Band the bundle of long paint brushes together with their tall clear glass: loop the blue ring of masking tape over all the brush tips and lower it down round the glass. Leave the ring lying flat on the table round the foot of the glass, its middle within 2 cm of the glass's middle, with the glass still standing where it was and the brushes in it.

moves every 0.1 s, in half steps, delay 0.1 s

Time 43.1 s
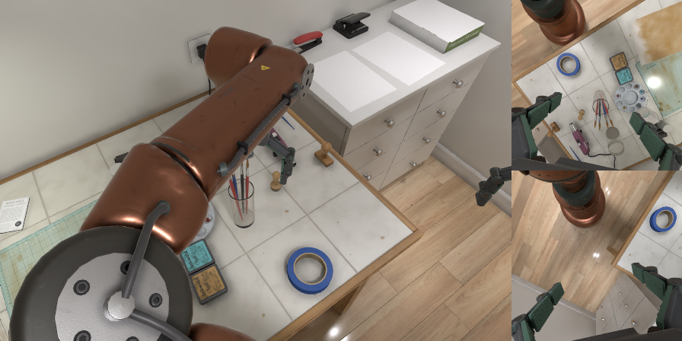C553 R624641333500600500402500521138e703582297 L497640354500600500402500520138e476563268

hold
L503504497500496498500
L508512493499488494500
L513522488499478487500
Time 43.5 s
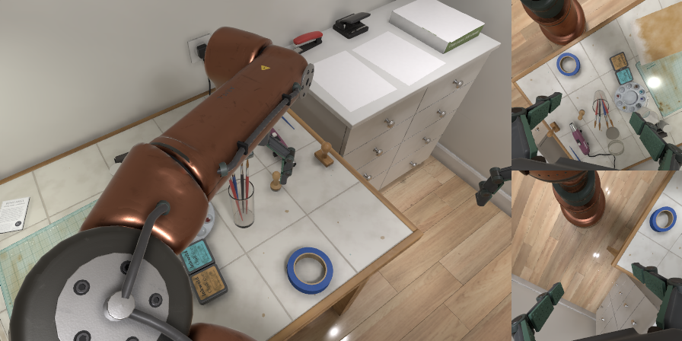C553 R624641333500600500402500521138e703582297 L497640354501600500402500519138e476563267

L517530485498468481500
L520536482498462479500
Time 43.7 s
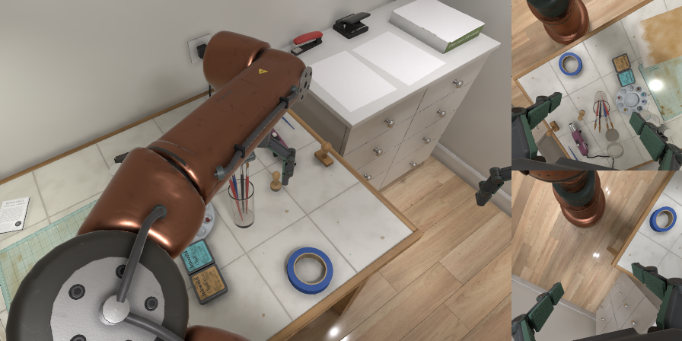C553 R624641334500600500402500521138e703582297 L498642353504600500401504513138e474565267

R500498498 L521542478497458477500
L523542478495456476500
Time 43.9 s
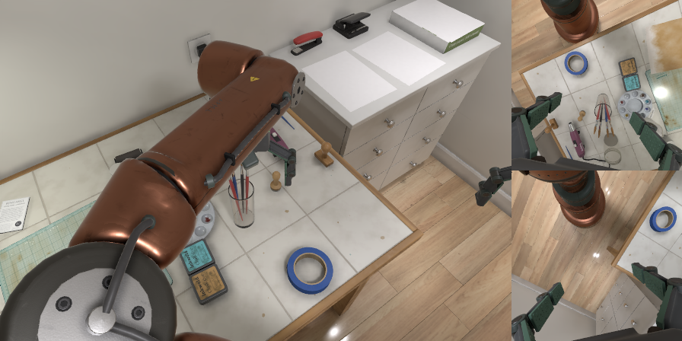C553 R624641334500600500402500521138e703582297 L500645352510599500401510501138e471569265

L523542478495456474500
L523542478493458476500e433634478
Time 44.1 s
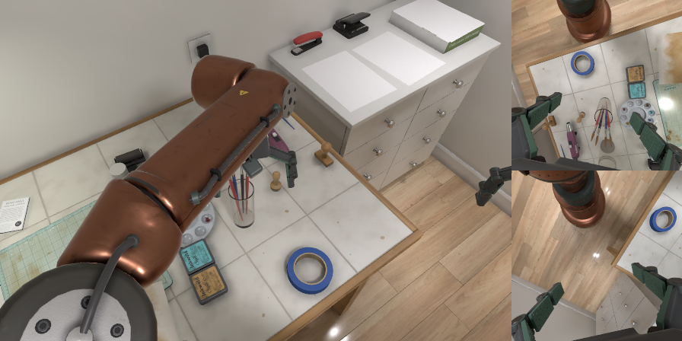C553 R624641333500600500402500520138e703582297 L501649350517599501402517489138e466576263

L523544478493458476500e439646479
L523542480491458476500e458624479
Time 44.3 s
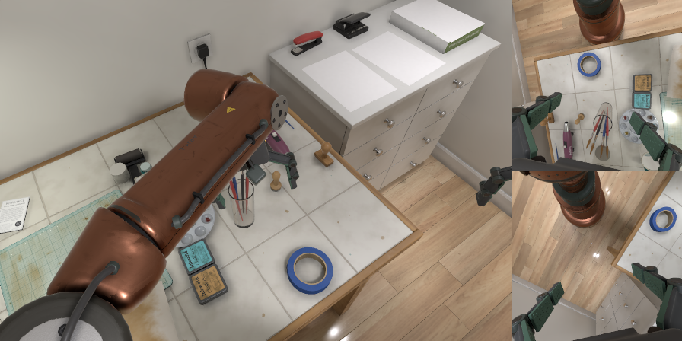C553 R624641333500600500402500521138e703582297 L503652348524597501406523477138e460588261

L523540478491456476500e467602471
L523540478491456476500e475588466
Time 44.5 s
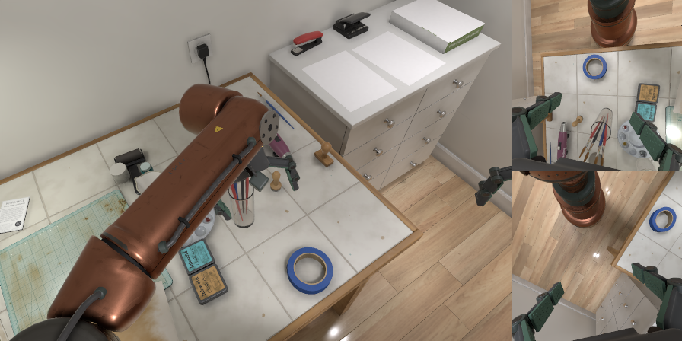C553 R624641333500600500402500521138e703582297 L505656347530595502411529465138e457598259

L521540480491458476500e480576467
L521540480489458475500
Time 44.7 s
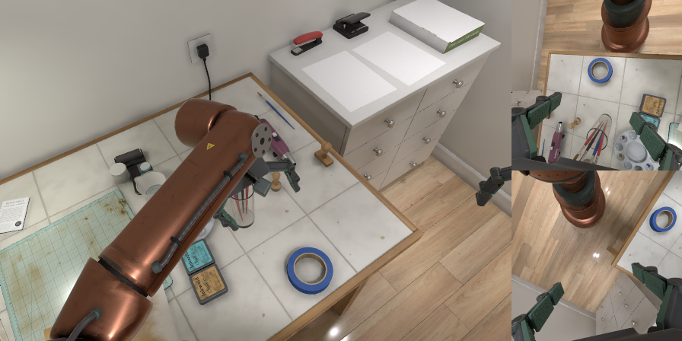C553 R624641333500600500402500521138e703582297 L507659345536593504418534453138e456604256

L521540480487458475500
L523540480487458475500
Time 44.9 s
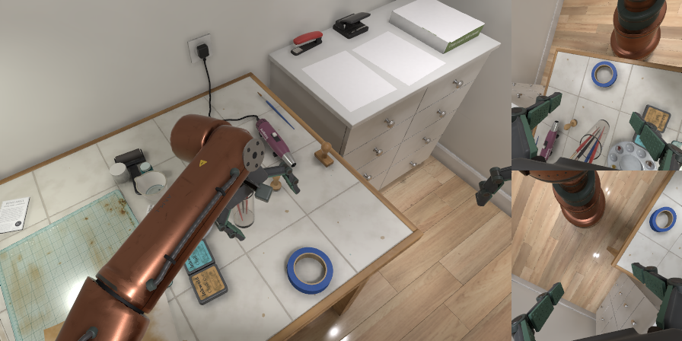C553 R624641333500600500402500521138e703582297 L509663343542590506427538443138e454610253

L521538480487460475500
L521538480487460475500
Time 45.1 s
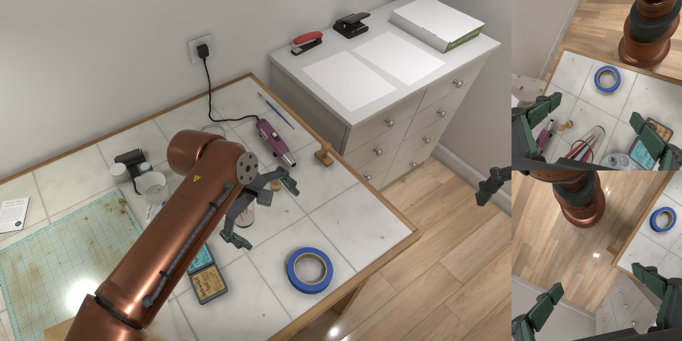C553 R624641333500600500402500520138e703582297 L511666342548588508438540433138e454615250

L521538480485460474500
L521538480485460476500
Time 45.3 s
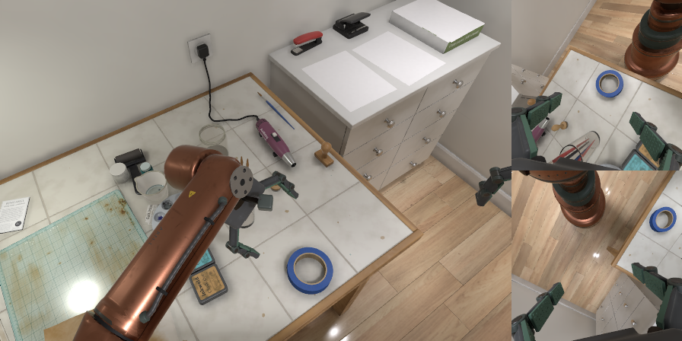C553 R624641333500600500402500520138e703582297 L512669340553584511449542425138e453619246

L520538482485460474500
L520538482483460474500
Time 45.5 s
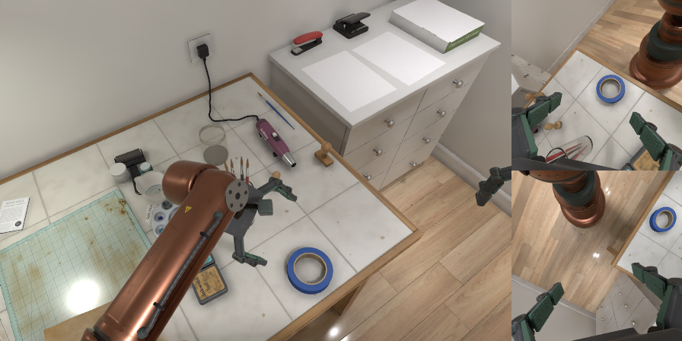C553 R624641333500600500402500521138e703582297 L514673339557581513461541418138e453623242

L520538482483462474500
L520538482483462474500
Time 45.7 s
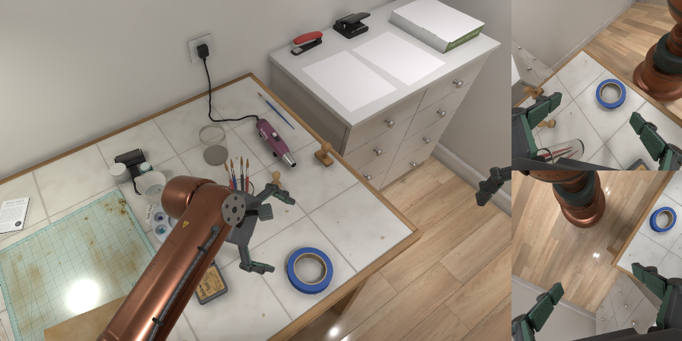C553 R624641333500600500402500521138e703582297 L515676337562577516474539412138e453627239

L520536482483462474500
L521536480481462473500
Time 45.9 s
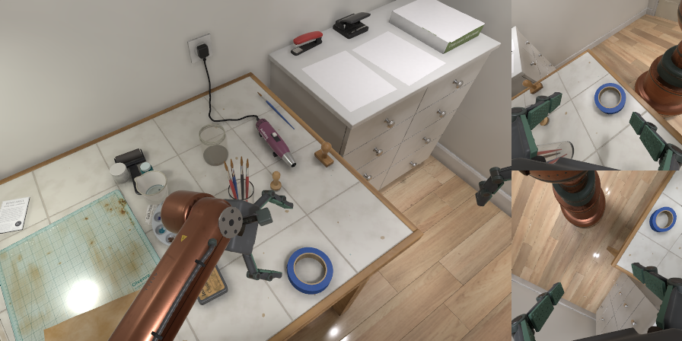C553 R624641333500600500402500521138e703582297 L518680335566572520490536407138e453630235

L520536482482462472500
L520538482482464472500
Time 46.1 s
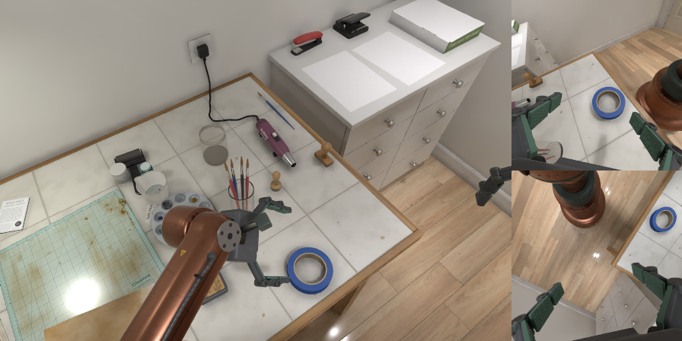C553 R624641333500600500402500521138e703582297 L519683334569568524503531405138e454633231

L518538481482464472500e508530451
L518538481482464472500
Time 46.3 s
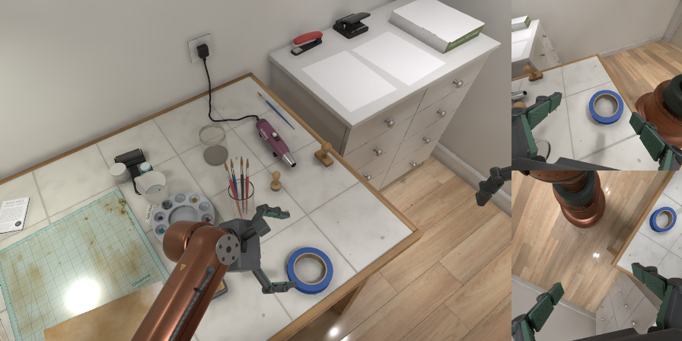C553 R624641333500600500402500521138e703582297 L520685333571565527512527404138e454636227

L518536481482464472500
L520534482482466472500
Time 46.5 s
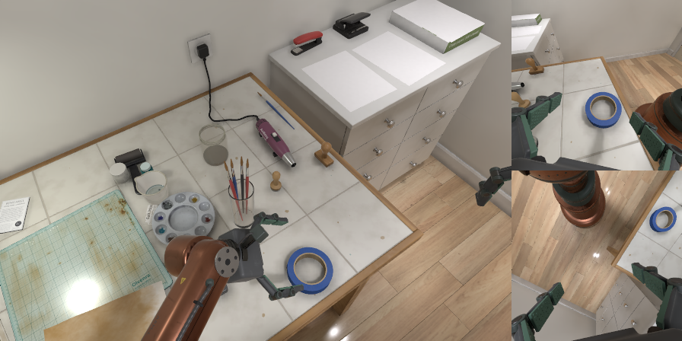C553 R624641333500600500402500521138e703582297 L522688331573561531524520405138e455638223

L518534481482466472500
L515530485483472474500
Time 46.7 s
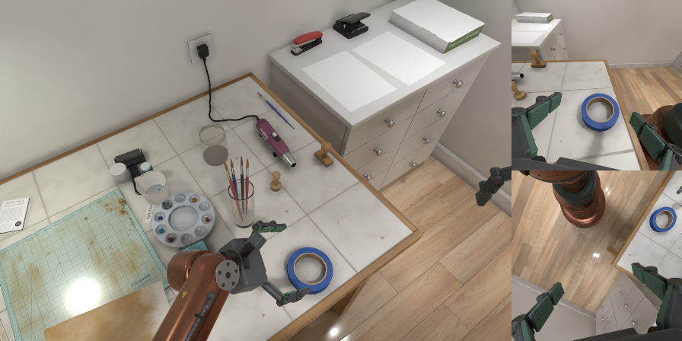C553 R624641333500600500402500521138e703582297 L523691330575556535534512407138e456641219

L513524488486476479500
L508516491491484486500
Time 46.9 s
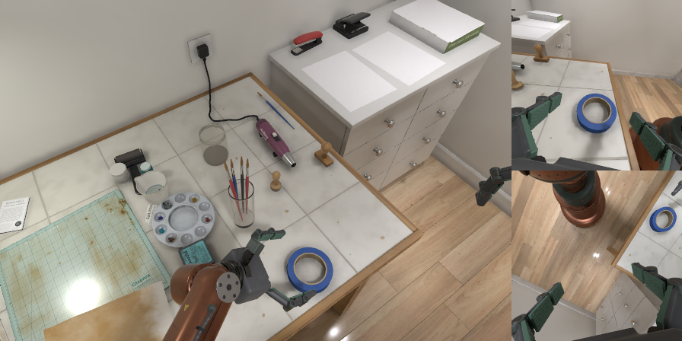C553 R624641333500600500402500521138e703582297 L525694329576552539543505410138e458643216

L505508495
hold
